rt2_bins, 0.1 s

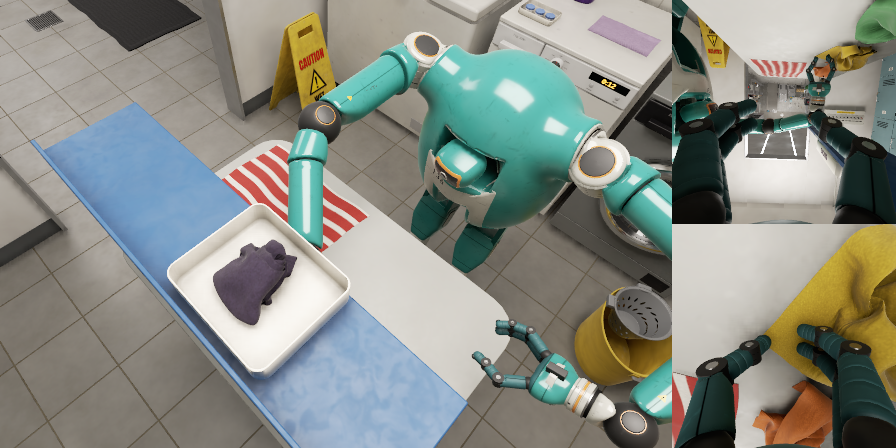R 594 -67 838, 1 1 -100, 94 35 1, 28, tips 0 -23 145, 12 22 147, -12 22 147. L 444 289 1021, 0 -94 -33, 100 0 0, 60, tips 0 39 146, 12 -38 147, -12 -38 146. Base. Camera 845 239 1809, -41 -37 -83, -70 72 2

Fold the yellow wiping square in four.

0 128 128 128 128 128 128 201 128 130 128 128 126 128 128 126 128 128 128 128 128 128 128 132 128 128 128 128 128 128 128 128 128 128 128 128
